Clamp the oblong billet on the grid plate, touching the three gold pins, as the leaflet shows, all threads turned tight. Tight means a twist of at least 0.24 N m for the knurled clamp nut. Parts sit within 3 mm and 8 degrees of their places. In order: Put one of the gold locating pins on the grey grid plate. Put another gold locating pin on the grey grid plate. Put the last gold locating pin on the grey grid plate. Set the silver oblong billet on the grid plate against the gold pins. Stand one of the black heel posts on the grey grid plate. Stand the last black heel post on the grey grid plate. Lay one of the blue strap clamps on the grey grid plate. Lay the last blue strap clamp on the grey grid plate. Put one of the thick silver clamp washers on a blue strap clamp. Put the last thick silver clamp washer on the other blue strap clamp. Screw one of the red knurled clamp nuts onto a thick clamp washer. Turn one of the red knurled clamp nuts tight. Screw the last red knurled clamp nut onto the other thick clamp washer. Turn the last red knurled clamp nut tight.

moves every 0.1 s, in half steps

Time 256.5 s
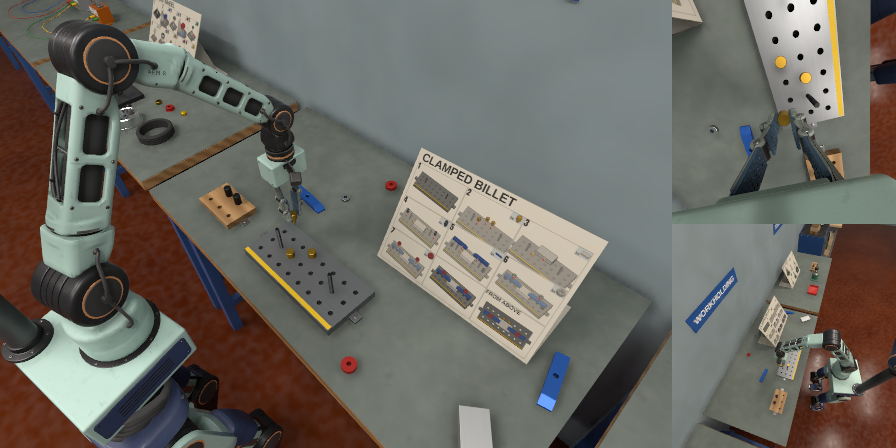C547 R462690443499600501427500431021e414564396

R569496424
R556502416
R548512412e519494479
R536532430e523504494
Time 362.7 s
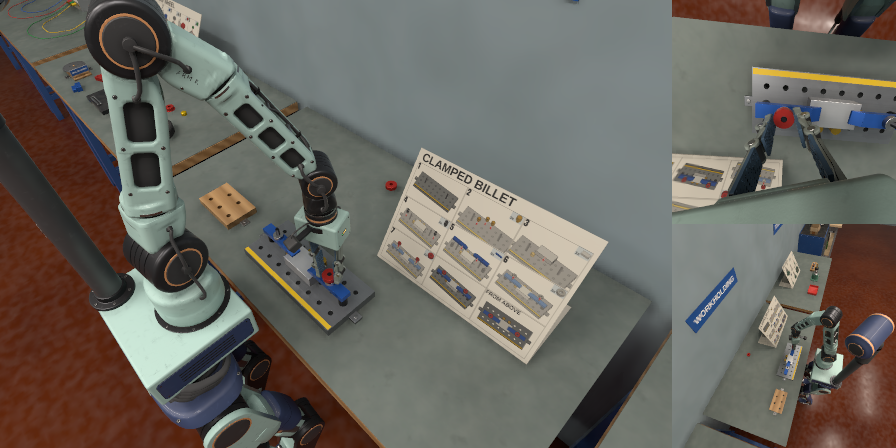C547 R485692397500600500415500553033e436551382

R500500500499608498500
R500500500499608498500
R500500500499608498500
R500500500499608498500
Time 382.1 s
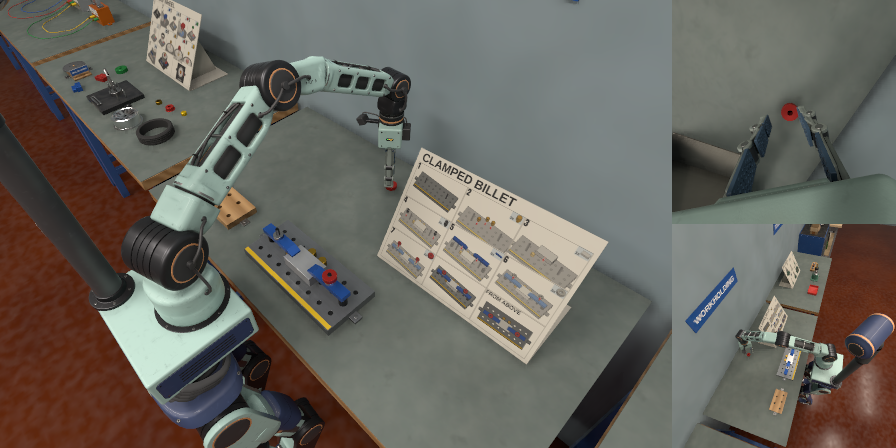C547 R526704492499600499510501599048e464602438

R510534520503476498500
R503518508502490499500
hold
hold
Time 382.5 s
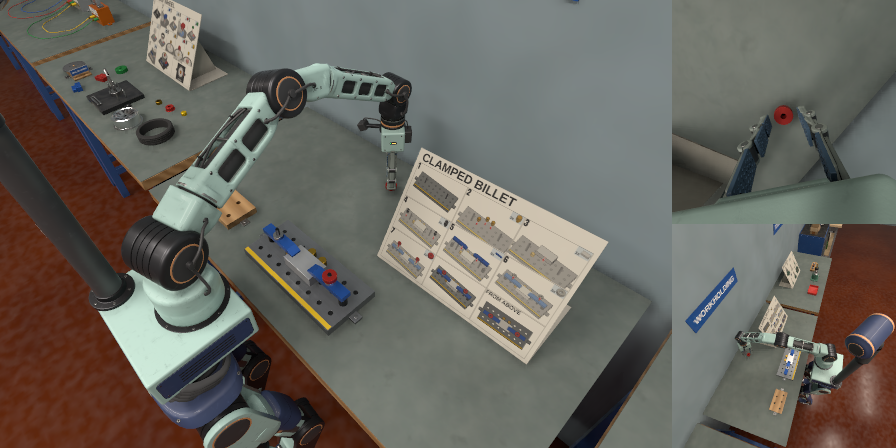C547 R527707493500600499503501600048e466606439

R500500500
R500502500
R502506499
R503510498
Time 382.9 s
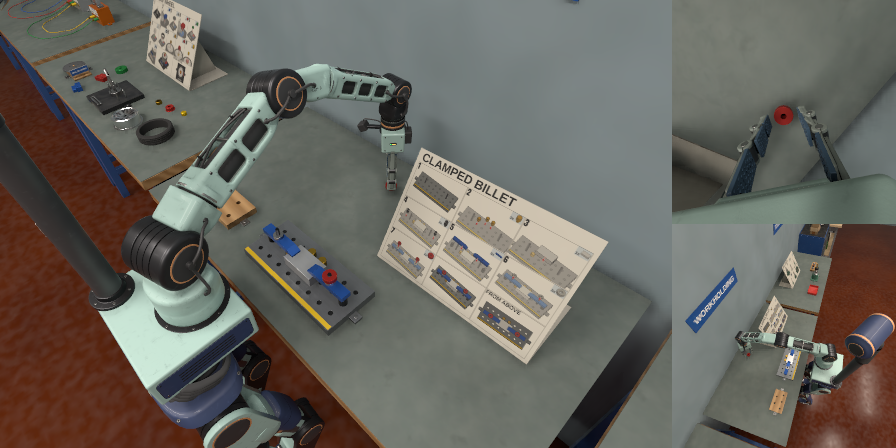C547 R527707493500600500503500600048e466606439

R502510499
R500510500502500499500
R500510500
R500512500
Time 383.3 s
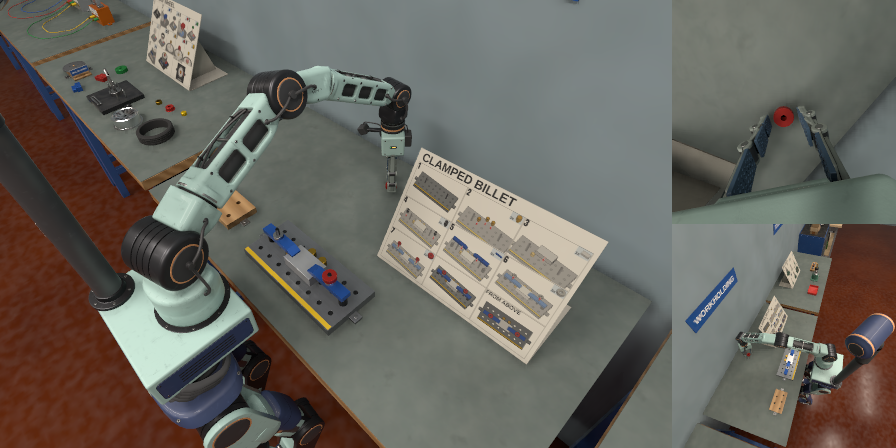C547 R527710493500600500503500600048e466607439

R500512500
R500510500
hold
hold
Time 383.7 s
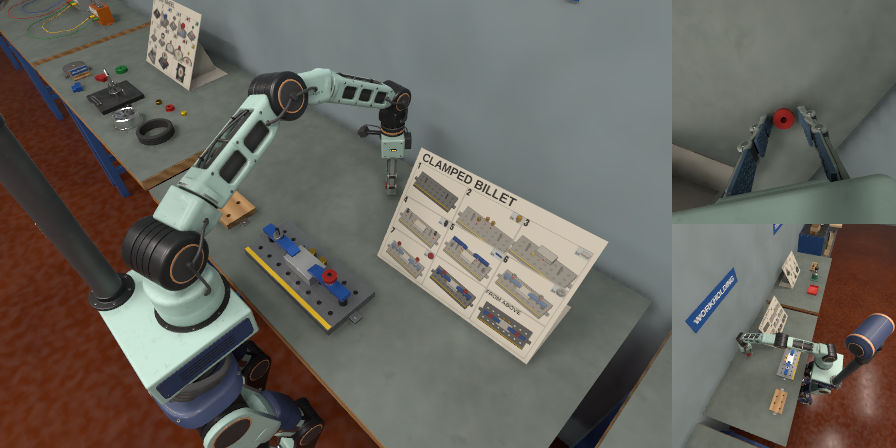C547 R527712493500600500503500600048e466608439

R500500500500500500460
R500500500500500500460
R500500500500500500460
R500500500500500500466
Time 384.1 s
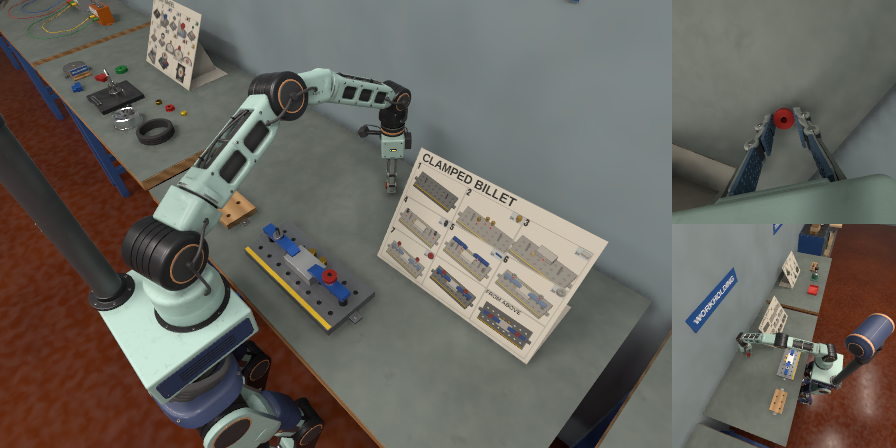C547 R527712493500600500503500600033e466608439

hold
hold
hold
hold
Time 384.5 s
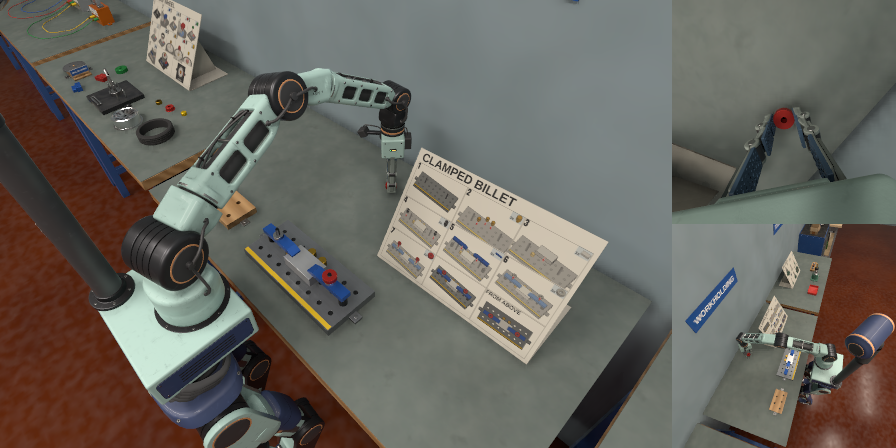C547 R527712493500600500503500600032e466608439

R499486498
R493470493500498500500e486478500
R473460480500484500500
R452460463498468501500
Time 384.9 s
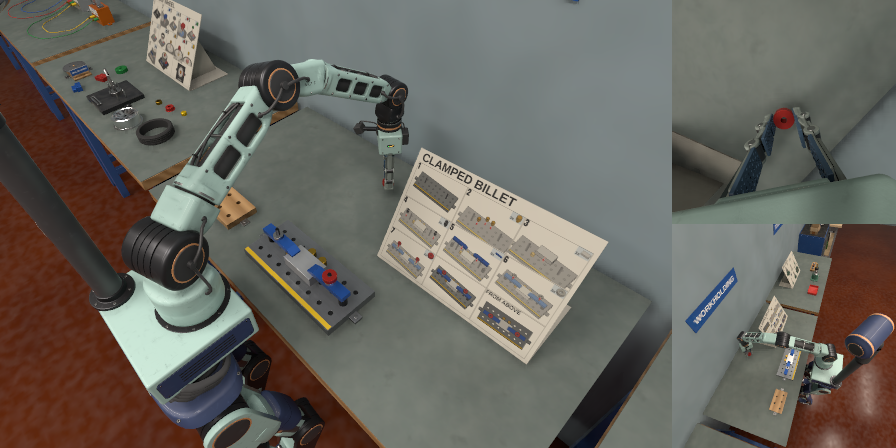C547 R525707491500600501498499600032e463602439

R434460449498450501500
R424464441498434501500
R420468437497428500500
R417470436498426501500
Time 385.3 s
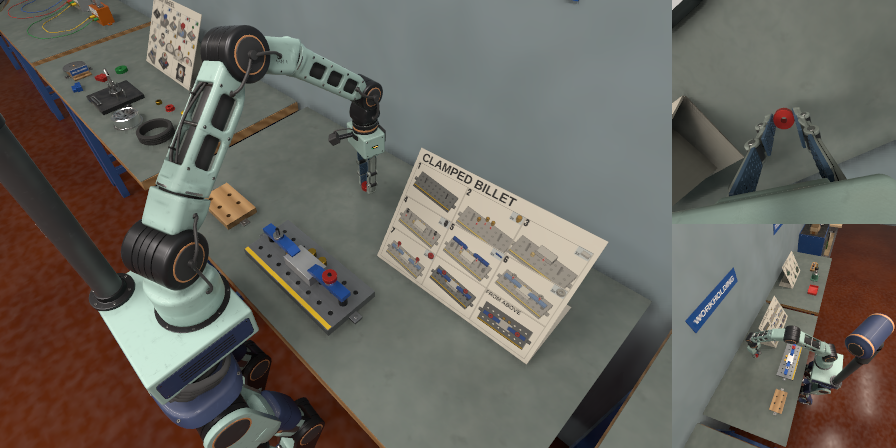C547 R507698477501600501448500586032e454581429

R419472438497426502500
R420472437497426502500
R420474439497428502500
R419474438498428501500
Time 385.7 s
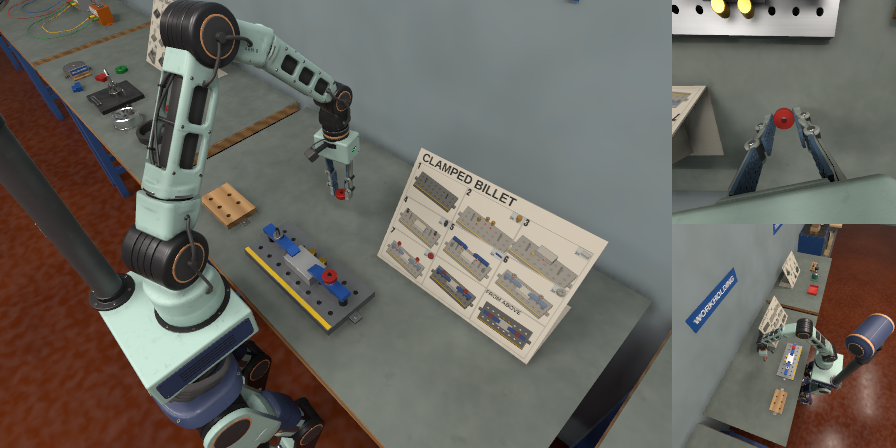C547 R489692464501600501411500545032e446566416

R420474437498428501500
R421472438498428501500
R420474439497428502500
R419474438497428502500
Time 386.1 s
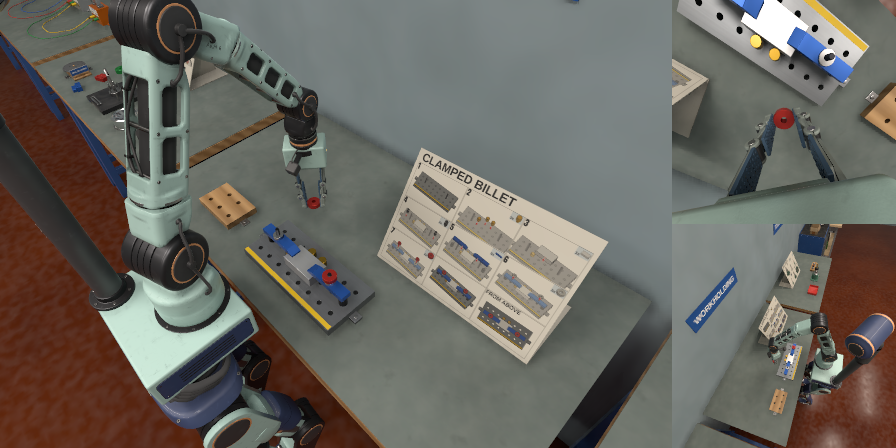C547 R471687450501600501400501492032e438556400

R420476437498428501500
R421480438498428501500
R428492444497434502500
R437502454497444502500
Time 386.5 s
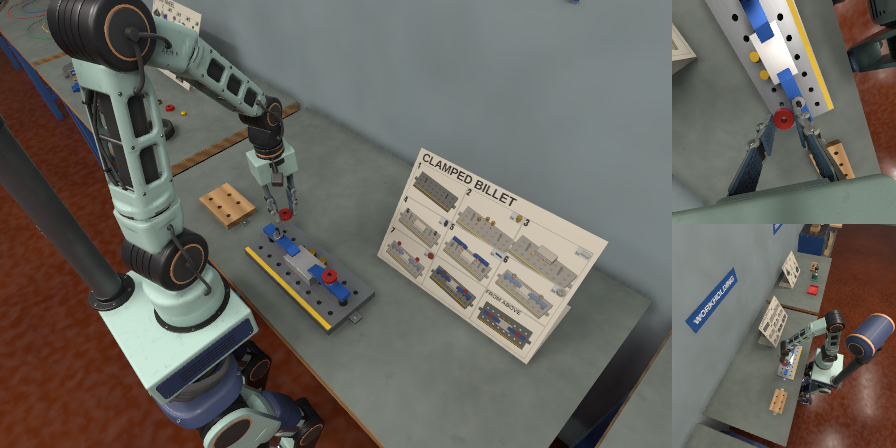C547 R455684437501600500417501444032e429550384

R458516469498460501500
R478522484498476501500
R491518494
hold
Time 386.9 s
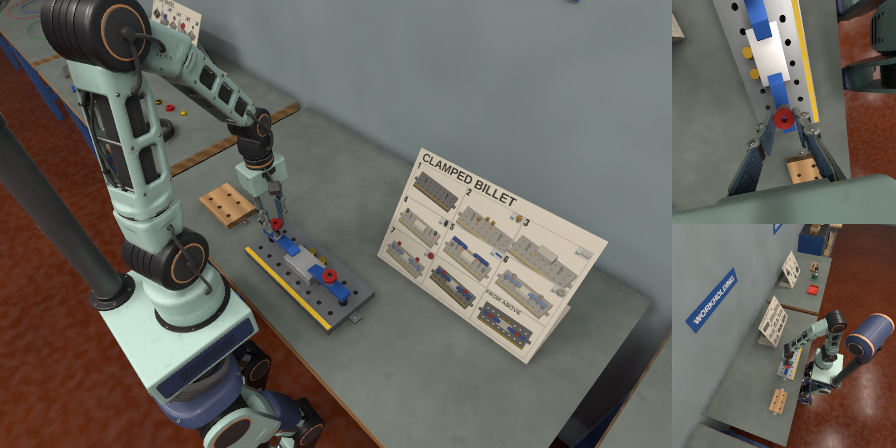C547 R451687433500600500427500431032e427550383

R500500500
hold
hold
R502502499502500499500
R502504499
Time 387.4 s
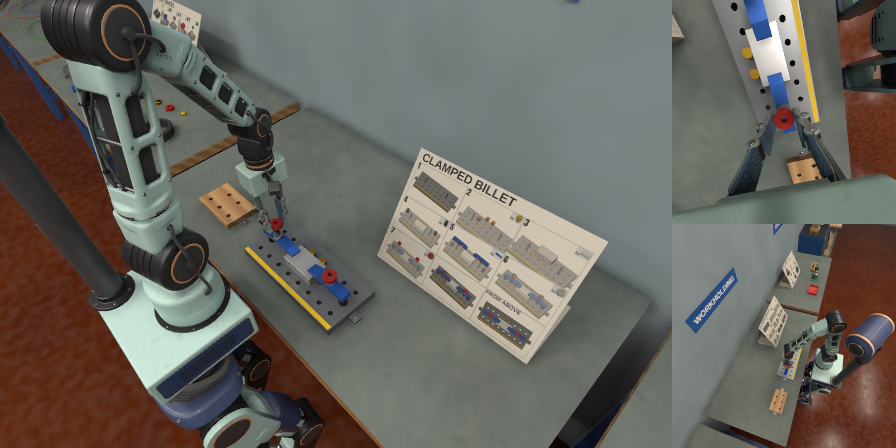C547 R451687433501600500427500432032e427550383

R500504500
R500504500501500502500
R500506500
R500506500
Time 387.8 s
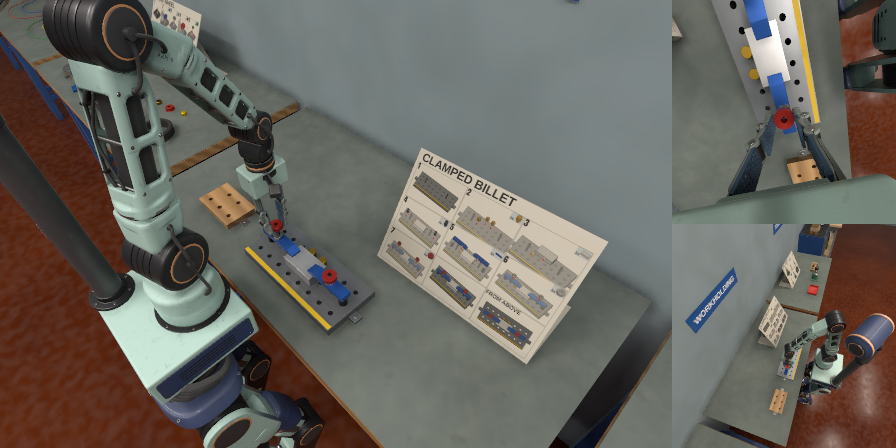C547 R451689433500600501427501431032e428550384

R500508500
R500510500
R500512500
R500512500
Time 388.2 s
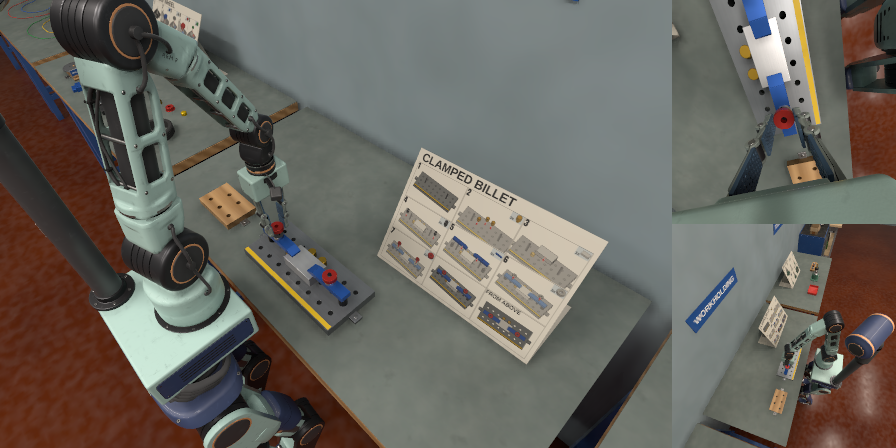C547 R451691433500600501427501432032e429550385

R500512500
R500510500
R500500500
hold
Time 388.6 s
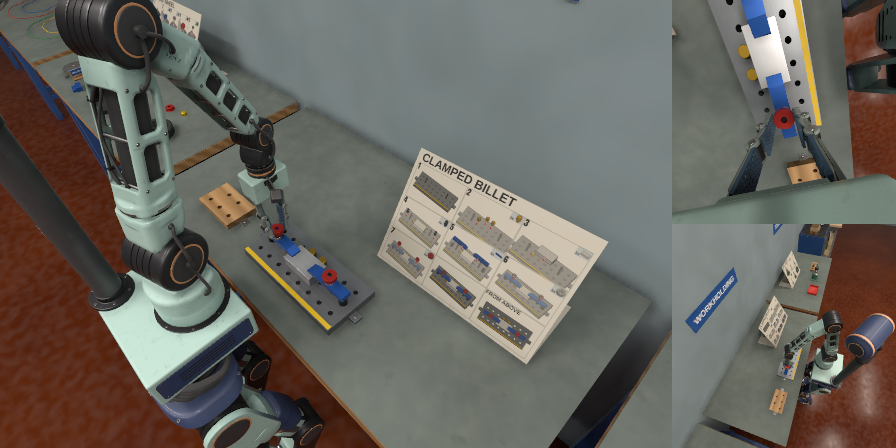C547 R451692433500600501427501432032e429550386

hold
hold
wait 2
R501500502500544500500
R501500502500590500500
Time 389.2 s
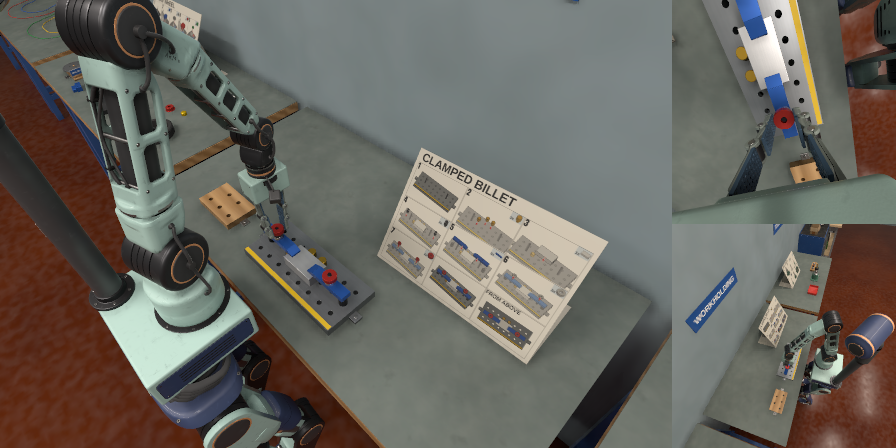C547 R451692433500600501419501442032e429550387

R501500502500606500500
R501500502500606500500
R501500502500608500500
R501500502501610502500
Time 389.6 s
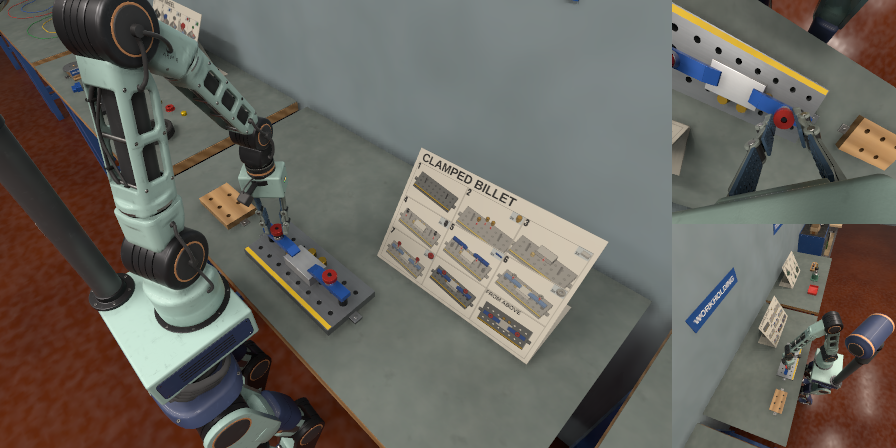C547 R451692433501600500402501518032e428550387

R501500502501606502500
R501500502501608502500
R501500502501608502500
R501500502501606502500
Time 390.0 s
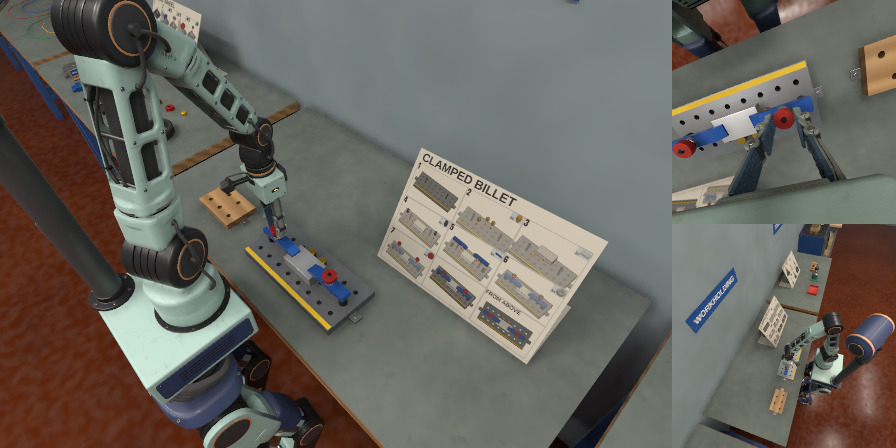C547 R451692433501600500445500584032e427551388

R500500500501608502500
R500500500501610502500
R500500500503608500500
R500500500503606500500
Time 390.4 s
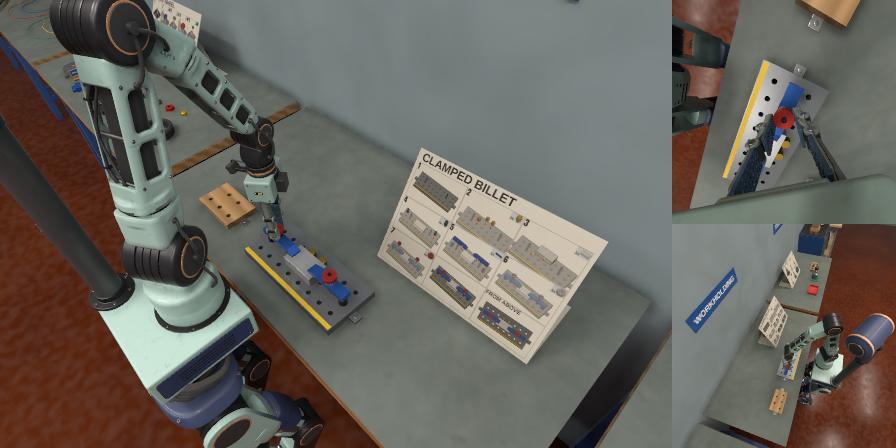C547 R451692433500600500523500597032e426551389

R500500500503606500500
R500500500503606500500
R500500500503606500500
R500500500502606499500
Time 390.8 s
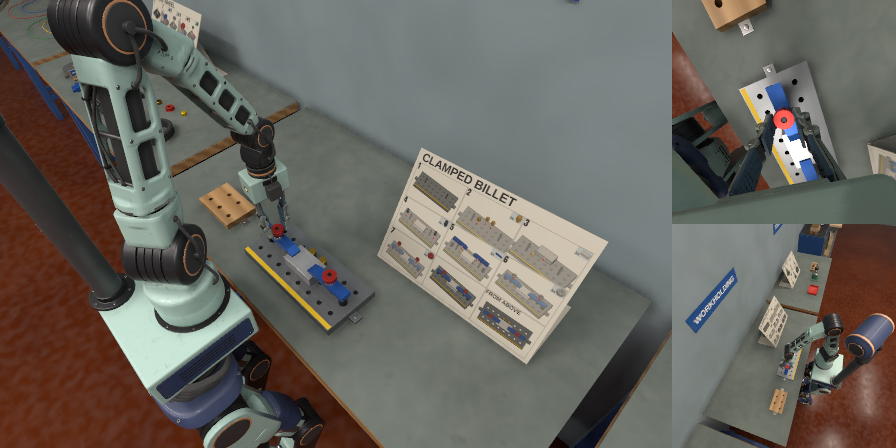C547 R451692433500600501586500551032e425551389

R500500500502606499500
R500500500502600499500
R500500500502564499500
R500500500499522498500
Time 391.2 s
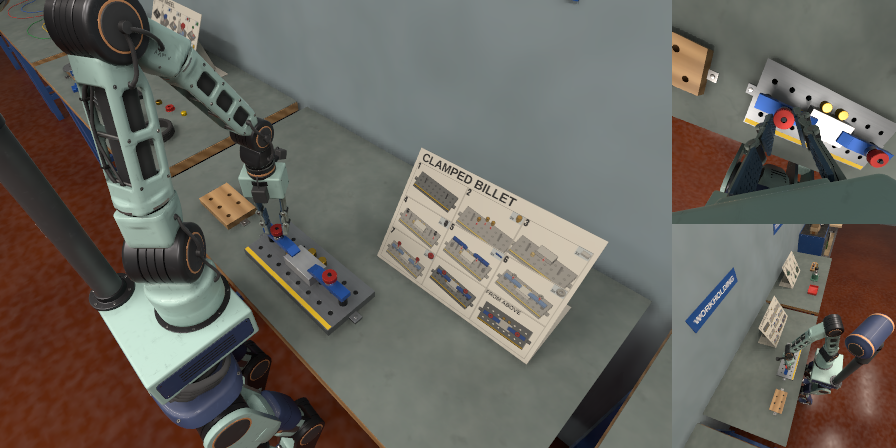C547 R451692433500600501599500487032e424551389

hold
hold
R500500500500500500511
hold
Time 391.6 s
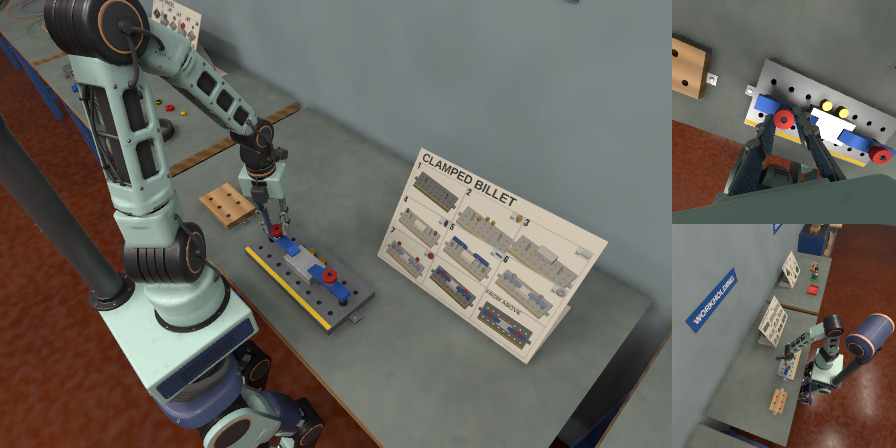C547 R451692433500600501599500485032e424551389

hold
hold
R500500500500492500500
R500500500500456500500
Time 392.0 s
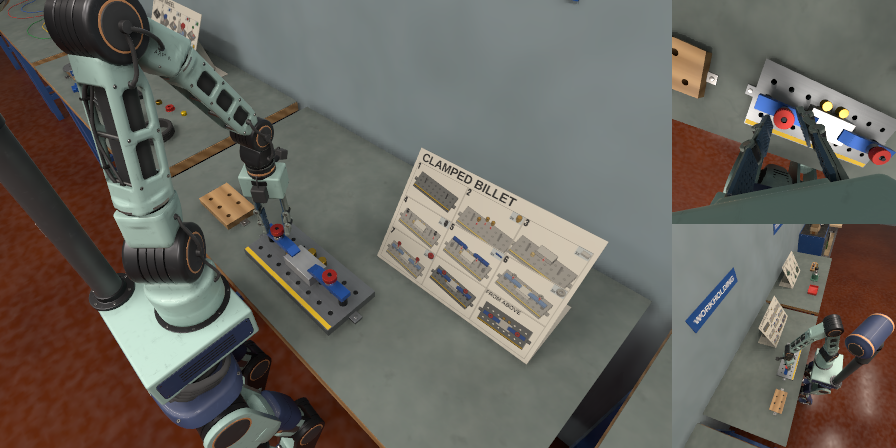C547 R451692433500600501599500486043e424551389

R500500500499418498500
R500500500499398498500
R500500500500394500500
R500500500500396500500
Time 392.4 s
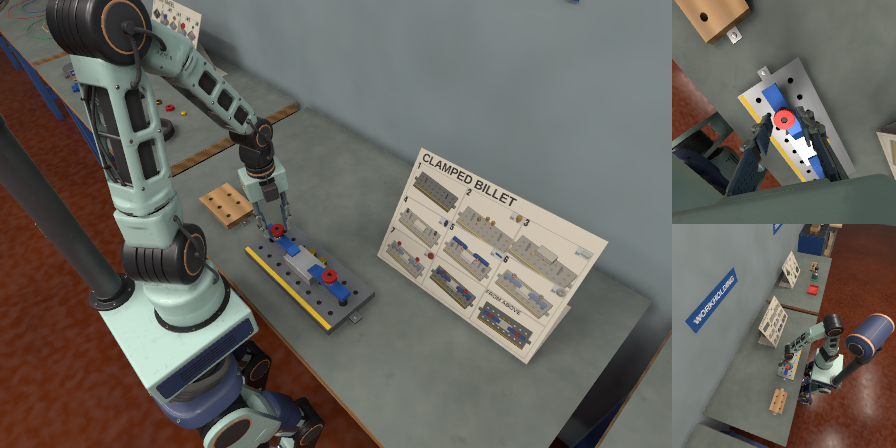C547 R451692433500600500584499554043e425551389

R500500500500394500500
R500500500500394500500
R500500500500394500500
R500500500500396500500
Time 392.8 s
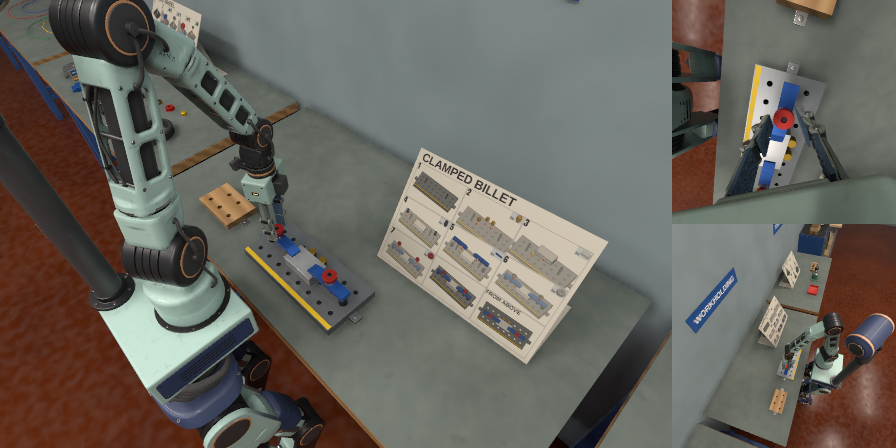C547 R451692433500600501520499598043e427550388

R500500500499396498500
R500500500499396498500
R500500500498394501500
R500500500498396501500
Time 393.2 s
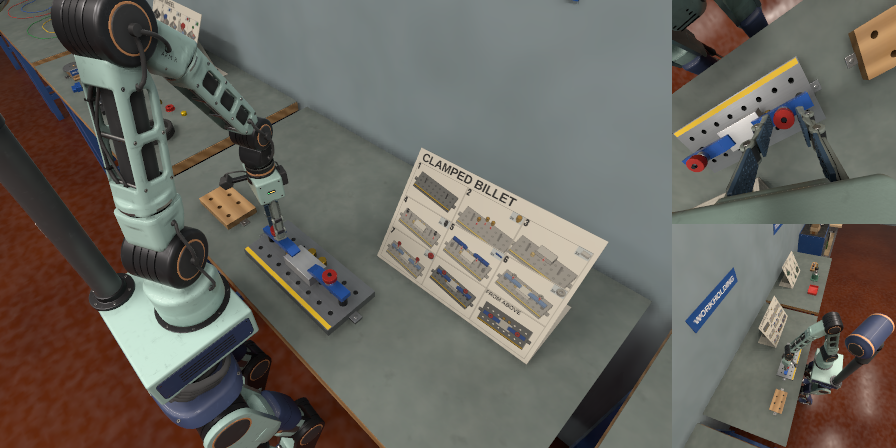C547 R451692433500600500444500583043e428550388

R500500500500396500500
R500500500500396500500
R500500500500396500500
R500500500500394500500
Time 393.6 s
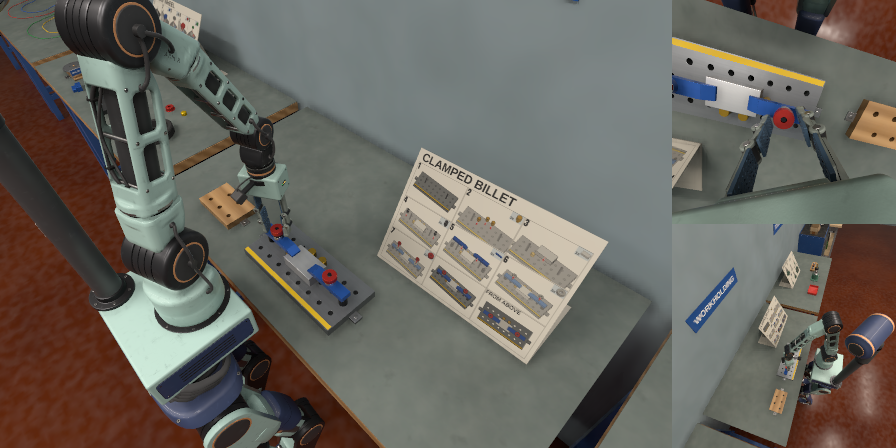C547 R451692433500600500402500519043e429551387

R500500500500394500500
R500500500499394498500
R500500500499394498500
R500500500500394500500
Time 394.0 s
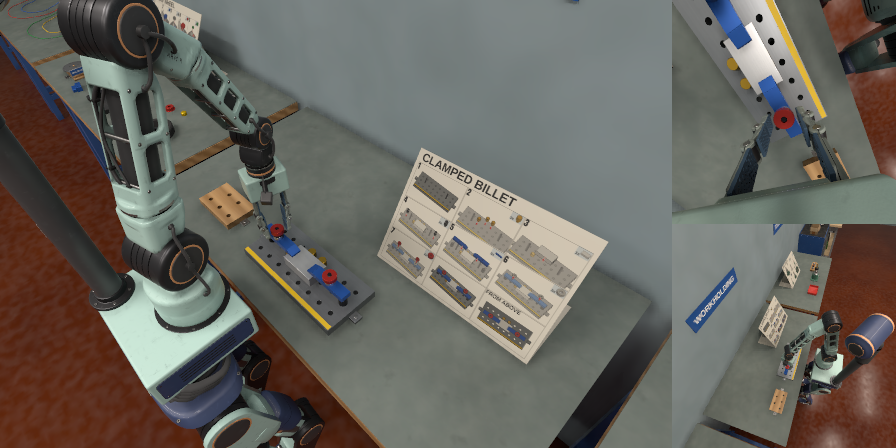C547 R451692433501600500418501443043e430551387

R500500500500394500500
R500500500500394500500
R500500500500394500500
R500500500500396500500e498500501
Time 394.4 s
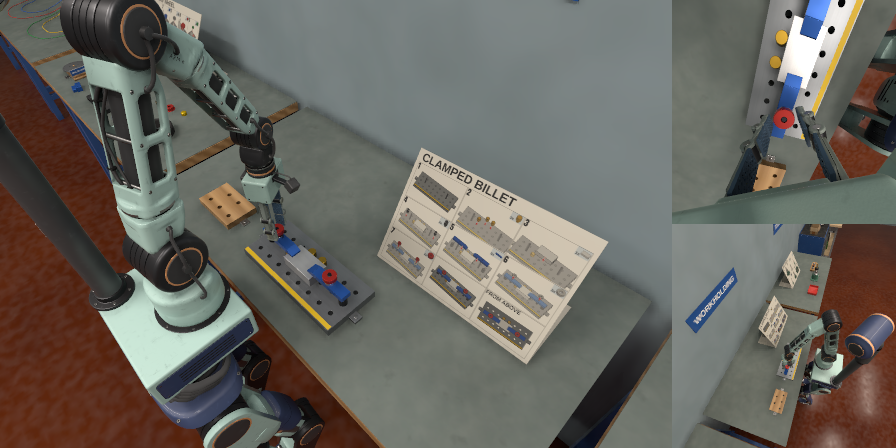C547 R451692433500600500484500401043e431551386

R500500500500396500500
R498500501500396500500
R502500499500404500500
R500500500500438500500
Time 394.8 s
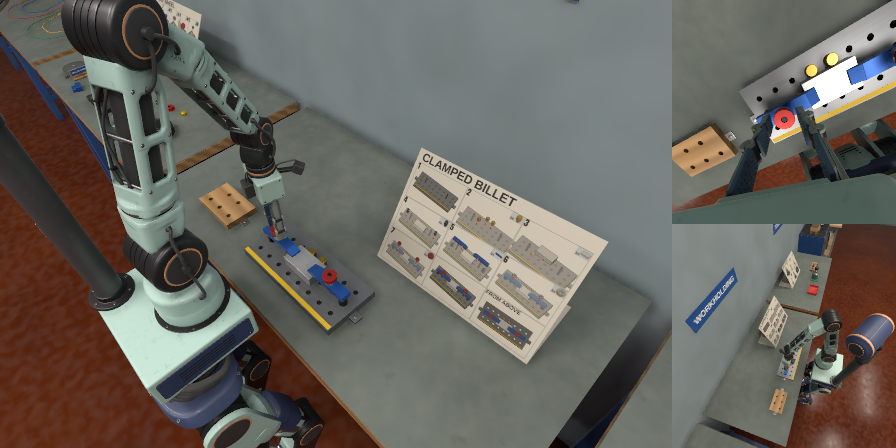C547 R451692433500600500557500418043e432551386

R500500500500478500500
hold
R500500500500500500460
R500500500500500500460
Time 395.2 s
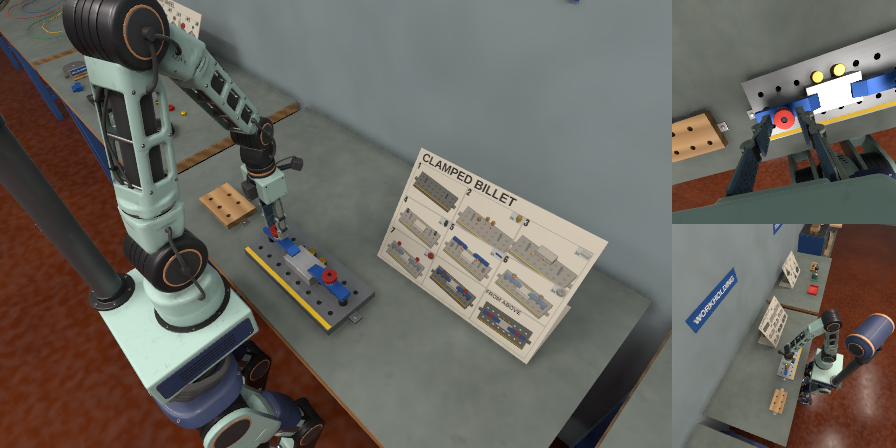C547 R451692433500600500565500424043e432551386

R500500500500500500460
R500500500500502500466
hold
hold
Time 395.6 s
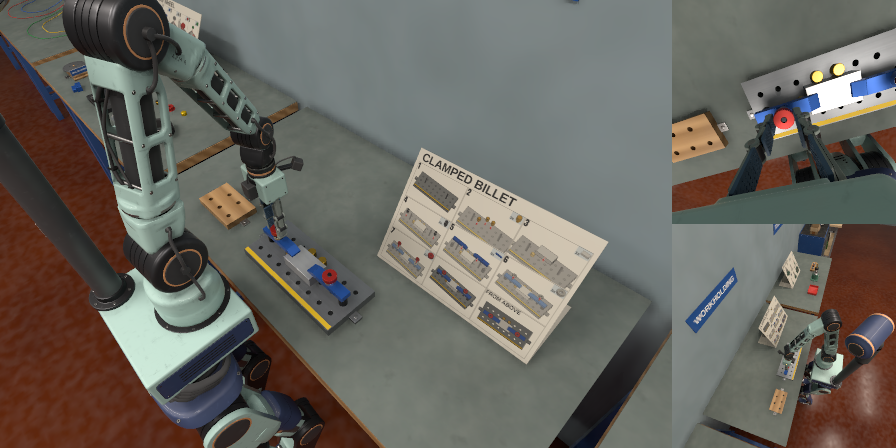C547 R451692433500600500564500423032e432551386

R500500500500506500500
R500500500500544500500
R500500500500586500500
R500500500500604500500
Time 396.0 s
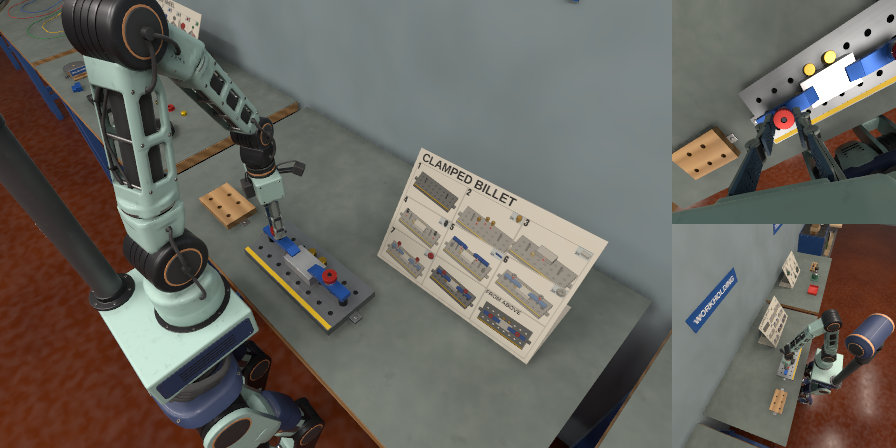C547 R451692433500600500537500407032e431551386

R500500500500608500500
R500500500500610500500
R500500500500608500500
R500500500500608500500
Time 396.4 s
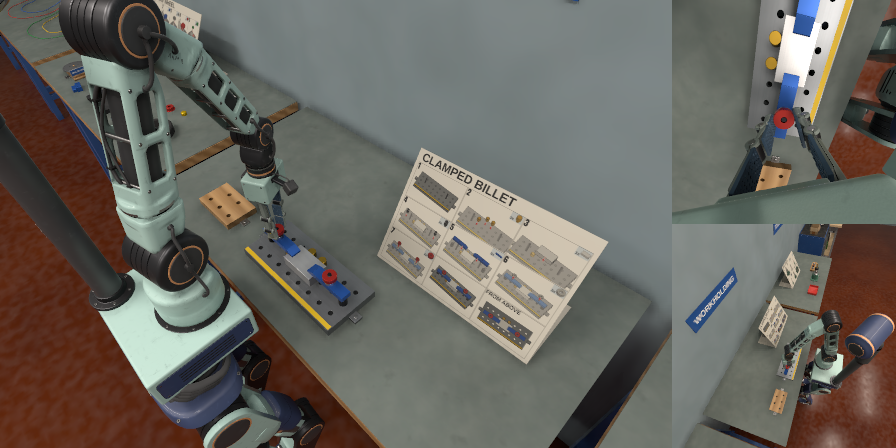C547 R451692433500600500457500410032e430551387

R500500500500608500500
R500500500500608500500
R500500500500608500500
R500500500500608500500
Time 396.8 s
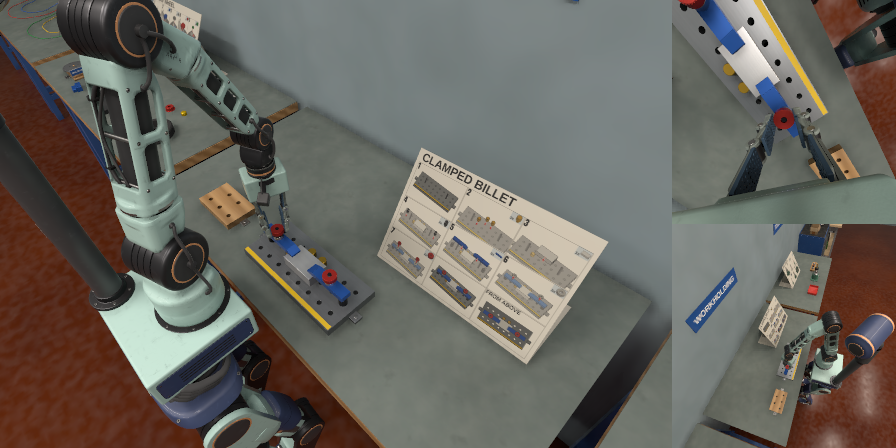C547 R451692433500600500405500469032e429551387

R500500500500608500500
R500500500500608500500
R500500500500608500500
R500500500500608500500
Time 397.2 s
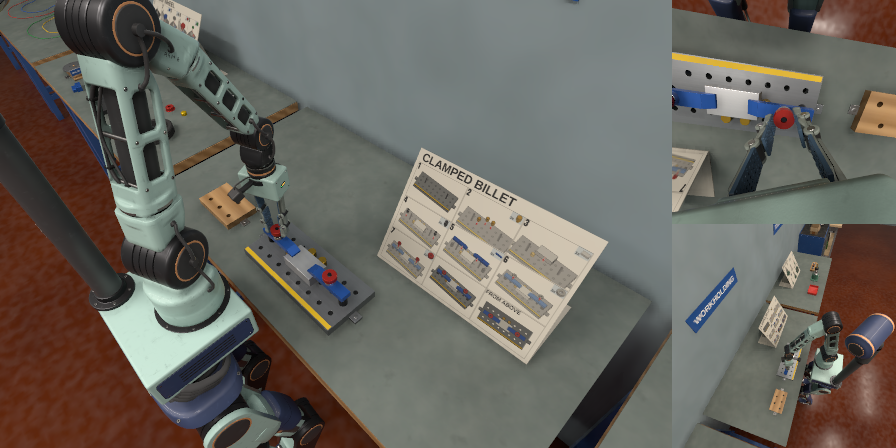C547 R451692433500600500413500549032e428551388

R500500500502606499500
R500500500502606499500
R500500500500608500500
R500500500501610502500
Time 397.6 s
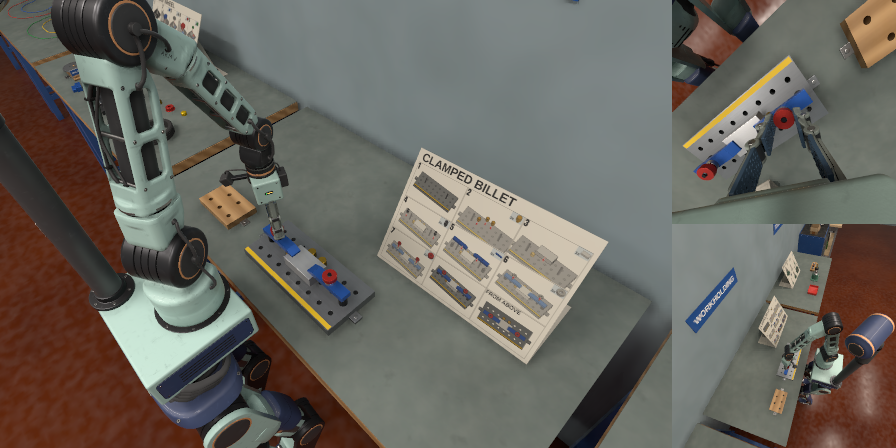C547 R451692433501600500475500597032e427551388

R500500500500608500500
R500500500500606500500
R500500500502608499500
R500500500502608499500
